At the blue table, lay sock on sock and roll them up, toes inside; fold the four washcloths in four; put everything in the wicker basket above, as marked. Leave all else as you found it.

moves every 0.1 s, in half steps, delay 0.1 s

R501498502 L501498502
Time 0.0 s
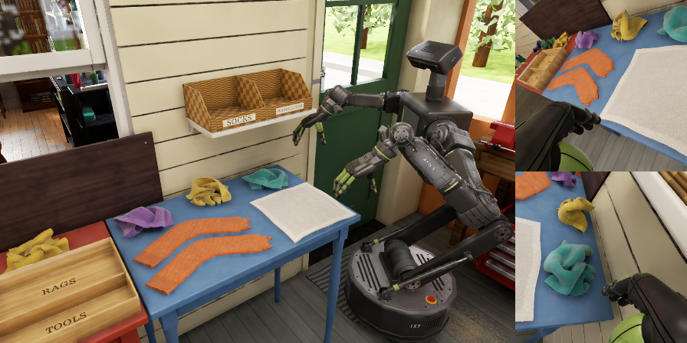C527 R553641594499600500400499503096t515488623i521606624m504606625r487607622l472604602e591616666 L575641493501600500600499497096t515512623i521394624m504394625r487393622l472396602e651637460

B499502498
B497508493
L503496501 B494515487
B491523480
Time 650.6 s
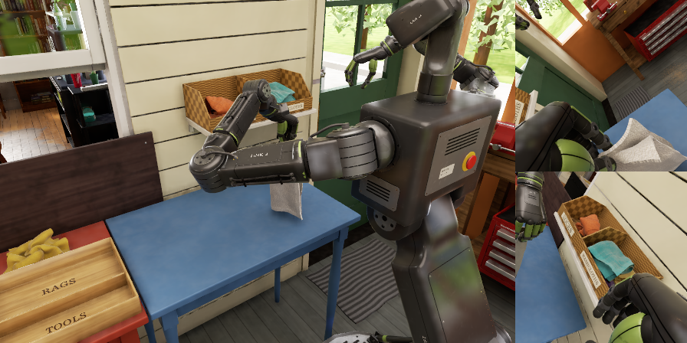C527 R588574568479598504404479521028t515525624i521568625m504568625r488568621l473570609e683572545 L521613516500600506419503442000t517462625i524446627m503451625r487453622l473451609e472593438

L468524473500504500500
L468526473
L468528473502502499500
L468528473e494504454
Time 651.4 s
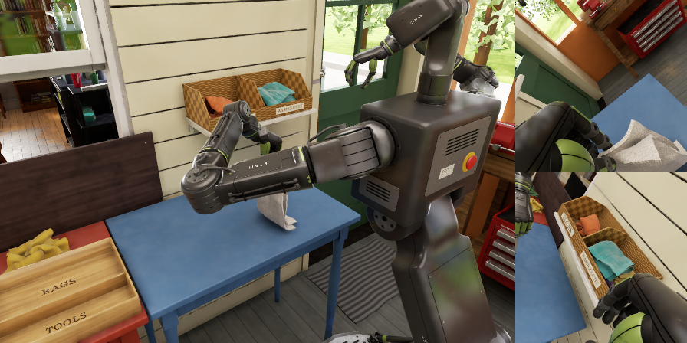C527 R588574567479598504404479521028t515525624i521568625m504568625r488568621l473570609e683572545 L509625506501600507417505444000t517462625i524446627m503451625r487453622l473451609e470596422

L473534477
L474534478
L474534478499502498500
L474536478
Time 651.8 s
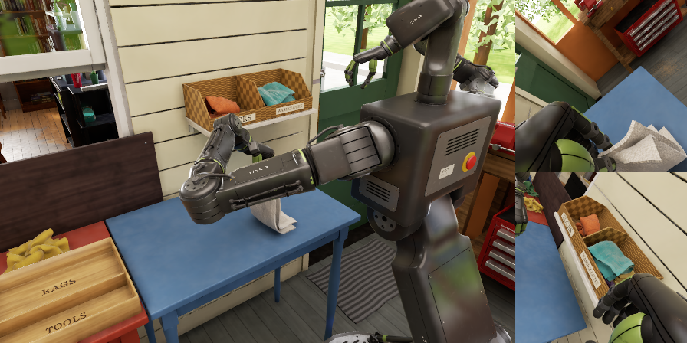C527 R588574567479598504404479521028t515525624i521568625m504568625r488568621l473570609e683572545 L503632502502600508417506445000t517462625i524446627m503451625r487453622l473451609e471597415

L474536478
L477536479
L477534479
L479532482
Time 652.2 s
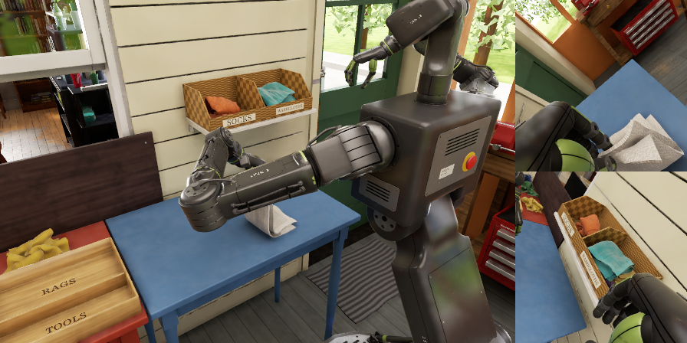C527 R588574567479598504404479521028t515525624i521568625m504568625r488568621l473570609e683572545 L497642497503600508416506445000t517462625i524446627m503451625r487453622l473451609e472598408

L483528485
L486524485
L488518489
L493512493
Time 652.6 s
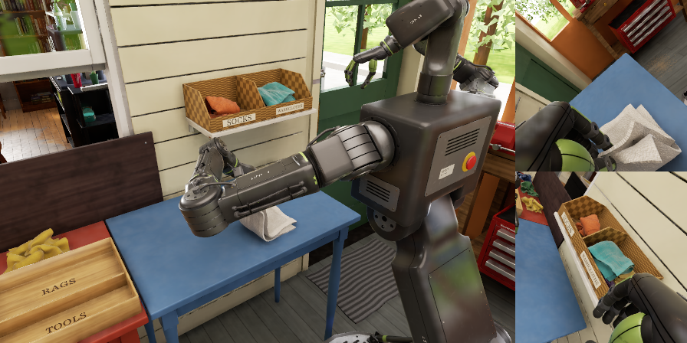C527 R588574567479598504404479521028t515525624i521568625m504568625r488568621l473570609e683572545 L494648494503600508416506446000t517462625i524446627m503451625r487453622l473451609e473599406

L497506495
hold
hold
hold
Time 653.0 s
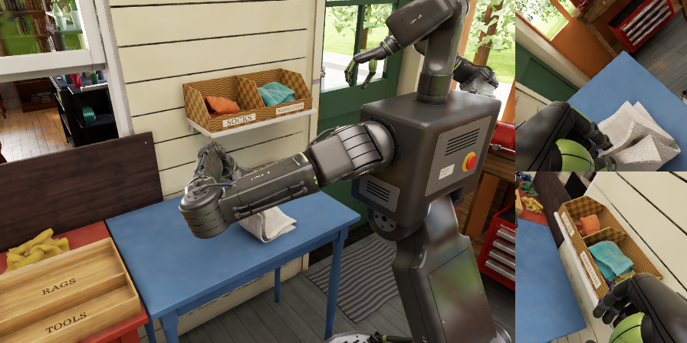C527 R588574567479598504404479521028t515525624i521568625m504568625r488568621l473570609e683572545 L493649494503600508416506445000t517462625i524446627m503451625r487453622l473451609e473599405

hold
hold
L502498499502500499500
hold
L502498499
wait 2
L506498501499500503500
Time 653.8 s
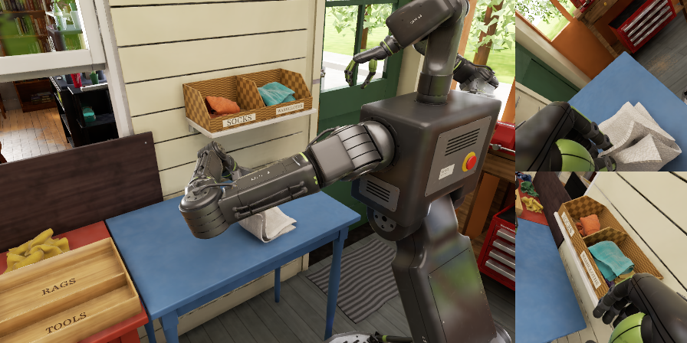C527 R588574567479598504404479521028t515525624i521568625m504568625r488568621l473570609e683572545 L493649494503600508417507445000t517462625i524446627m503451625r487453622l473451609e473599405

L509498504498500504500
L513500509496500505500
L518504513497498507500
L524506515495496510500
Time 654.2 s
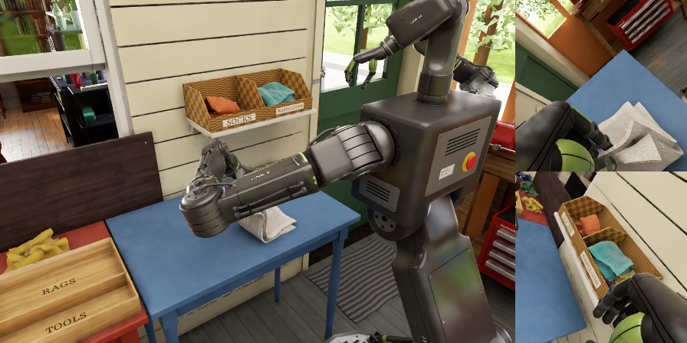C527 R588574567479598504404479521028t515525624i521568625m504568625r488568621l473570609e683572545 L495649495500600506416504445000t517462625i524446627m503451625r487453622l473451609e473599407

L529508519493496512500
L531510523493498512500
L534512523493498512500
L533514522491496513500e501508542
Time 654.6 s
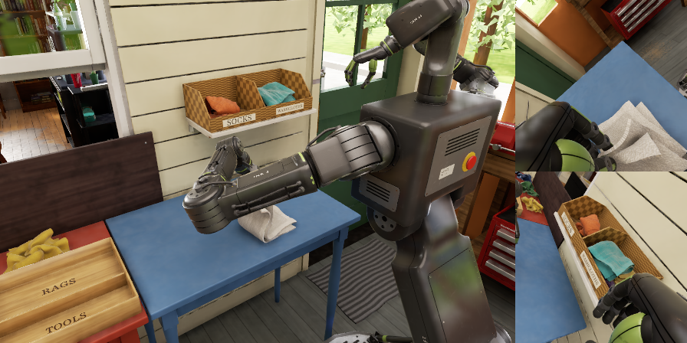C527 R588574567479598504404479521028t515525624i521568625m504568625r488568621l473570609e683572545 L501652500492600501418494443000t517462625i524446626m503451625r487453622l473451609e473602413

L530516521493496512500
L530518521492498510500
L532520520492498510500
L529520519493496512500
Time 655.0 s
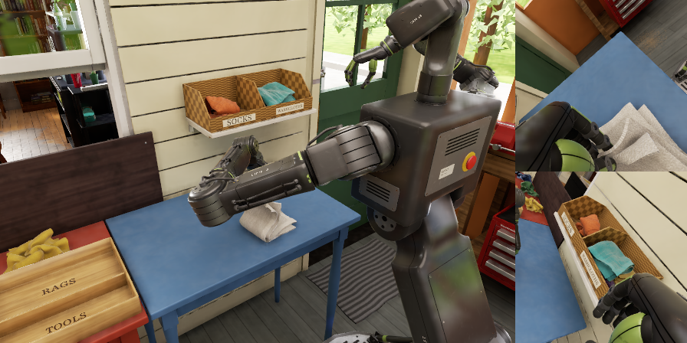C527 R588574567479598504404479521028t515525624i521568625m504568625r488568621l473570609e683572545 L507656505484598494420483442000t517462625i524446626m503452625r487453622l473451609e473605423

L527522521495496510500
L526524519494498509500
L525526517492498510500
L525528517492498510500
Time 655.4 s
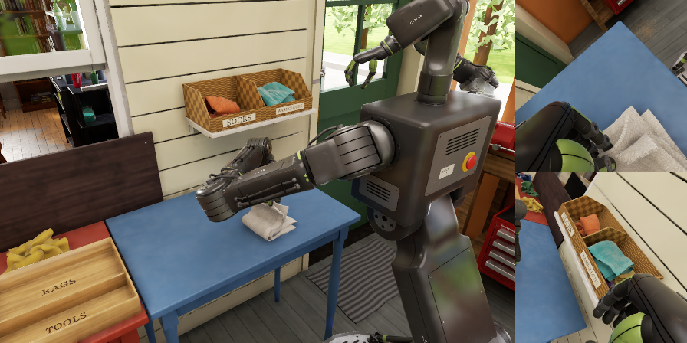C527 R588574567479598504404479521028t515525624i521568625m504568625r488568621l473570609e683572545 L513661509476597489423474442000t517461625i524446626m503452625r487453622l473451609e476608432

L524528515492498510500
L520528513494500509500
L516528511495500508500
L514524508497500507500
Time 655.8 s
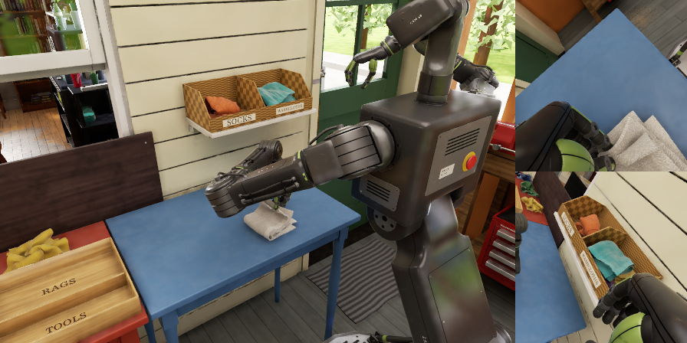C527 R588574568479598504404479521028t515525624i521568625m504568625r488568621l473570609e683572545 L518669513469594483426465443000t516461625i524446626m503451625r487453622l473451609e481613442

L509518504498500504500
L506514501
L503510501499500503500
hold
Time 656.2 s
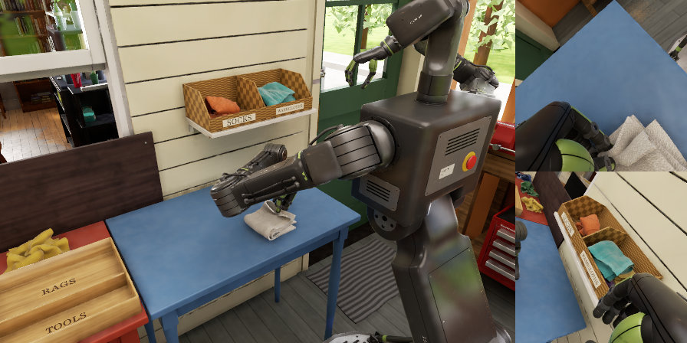C527 R588574568479598504404479521028t515525624i521568625m504568625r488568621l473570609e683572545 L519672514467593481427463443000t516461625i524446626m503451625r487453622l473451609e482614444

hold
hold
L501498497
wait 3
Lt502470486i496517493m502505497r500498500l499498500
L501496497t500487494i497505497m501495499r499490501l498492501
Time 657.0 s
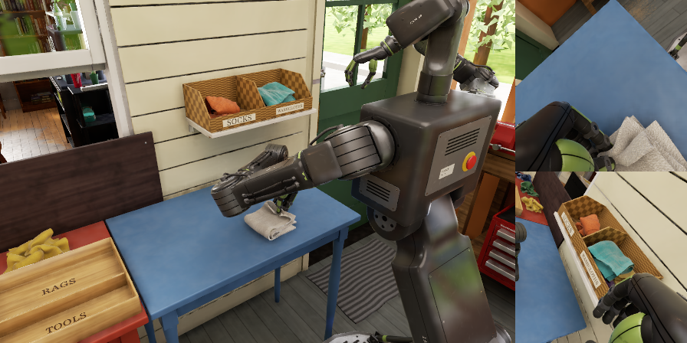C527 R588574568479598504404479521028t515525624i521568625m504568625r488568621l473570609e683572545 L519672514466592481427462443000t516461625i524446626m503451625r487453622l473451609e483614445

Lt499507499i498492499m500483502r499481500l498485501
L501494497501500497500t499516500i499487500m500487500r500485500l500484500
L502494499t500518500i498487499m500486500r501493499l501490499
L502494499t500510500i499493499m500493499r501494500l501494499
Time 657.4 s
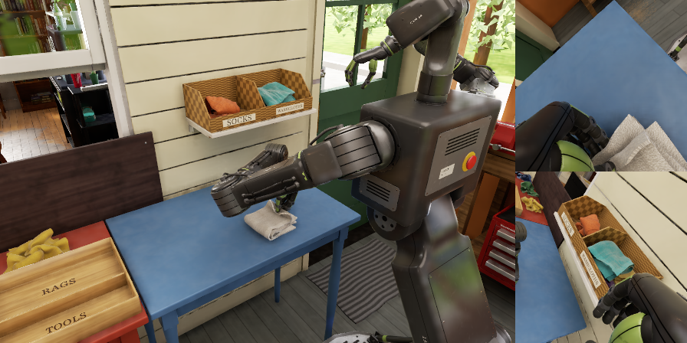C527 R588574568479598504404479521028t515525624i521568625m504568625r488568621l473570609e683572545 L520672514468593481426463443023t515472624i521433626m504435625r487436622l472434610e483614445

Lt500503500m500496500l501496499
L501496497i500501500
Lt500499500l500498500
hold
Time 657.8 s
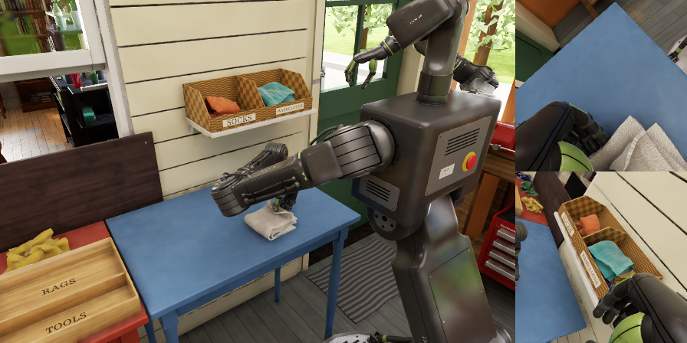C527 R588574568479598504404479521028t515525624i521568625m504568625r488568621l473570609e683572545 L520671514468593481426463443029t515476624i521431625m504431625r488431622l473430609e483614445

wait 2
L503492501
L507484503502498499500
L512472507502498496500
L513462506504500495500
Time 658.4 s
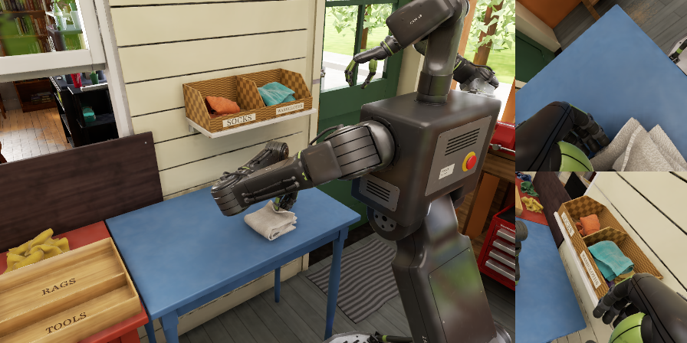C527 R588574568479598504404479521028t515525624i521568625m504568625r488568621l473570609e683572545 L521670515468593482427463443028t515475624i521432625m504431625r488431622l473429609e483614445

L508456502506500494500
L501454497506498491500
L495454496507496488500
L494454494509496487500
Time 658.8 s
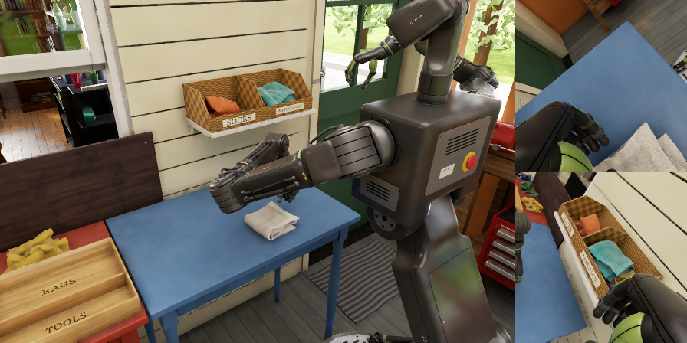C527 R589574568479598504404479521028t515525624i521568625m504568625r488568621l473570609e683572545 L523661516473595485426469441028t515475624i521432625m504431625r488431622l473429609e481611445

L490454492509496487500
L488456489507498488500
L488466489506498491500
L492478491504498495500
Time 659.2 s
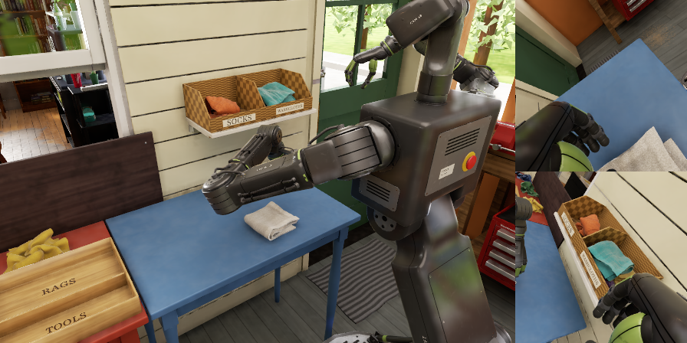C527 R588574567479598504404479521028t515525624i521568625m504568625r488568621l473570609e683572545 L521652515482598490425479438028t515475624i521432625m504431625r488431622l473429609e478609440

L497488495
hold
L499498498
hold
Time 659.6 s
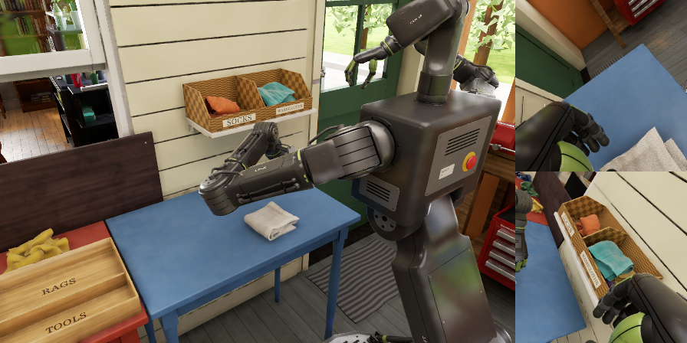C527 R588574567479598504404479521028t515525624i521568625m504568625r488568621l473570609e683572545 L520649514484598491425482437028t515475624i521432625m504431625r488431622l472429609e477608438

Rt500498500i500502500m500502500r500502500l500502500
R496498493500498500500 L497496495501500497500
R492502491m500501500 L493492493502498496500
R490504488502496499500 L486486490
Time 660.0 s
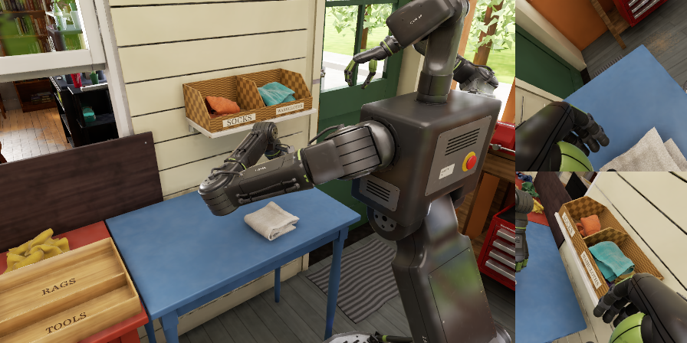C527 R588575567479598504404479520031t515524624i521569625m504570625r488570621l473572609e683572545 L520648514485599491425483436028t515475624i521432625m504431625r488431622l472429609e477608437

R486506485501494497500 L481480486503498498500
R481508481499492498500 L476476485504496495500
R477512479499490498500 L474472481505496492500
R472516475501488497500 L467468478505494492500
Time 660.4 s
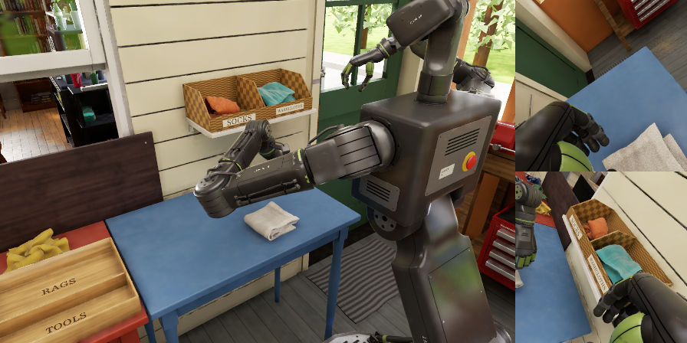C527 R584577564480598503403480515031t515523624i521570625m504570625r488570621l473572609e681572547 L515644512488599494426487434028t515475624i521432625m504431625r488431622l472429609e475606433

R467518471501488497500 L463462476506494491500
R463522469501486497500 L458458472508494490500
R460524466500484496500 L456456471508492490500e487470449
R457528463500482496500 L456454471507492488500
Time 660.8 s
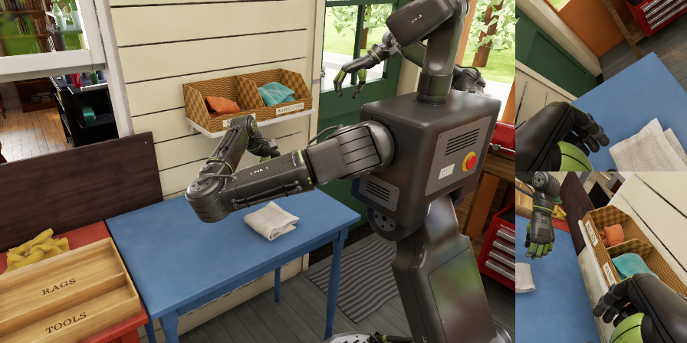C527 R577582558483598501402483505031t515523624i521570625m504570625r488570621l473572609e675574550 L507636507495600498428496430028t515475624i521432625m504431625r488431622l472429609e472602423

R456532461500482496500 L454452472509492487500
R456536461501482494500e459504517 L457454473507492488500
R454538461502482496500 L459456474506492491500
R455538462503484498500 L462456477506494494500
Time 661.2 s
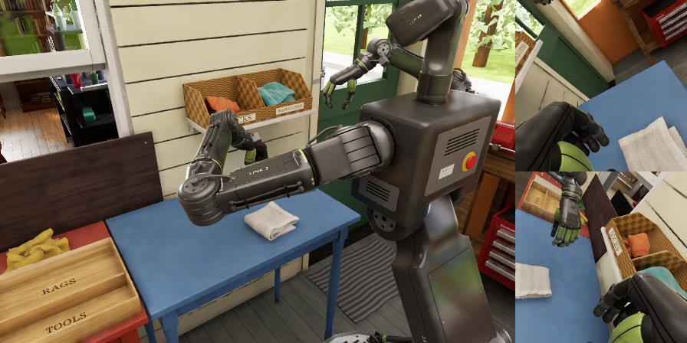C527 R566590549487599499401487490031t515523624i521570625m504570625r488570621l473572609e664576554 L497625501504600505434507425028t515475624i521432625m504431625r488431622l472429609e471594409

R456540461502486496500 L463458479506494494500
R458542460502486496500 L465460479505494497500
R456544461502486496500 L465462479505494497500
R456546461504486495500 L465462479505494497500
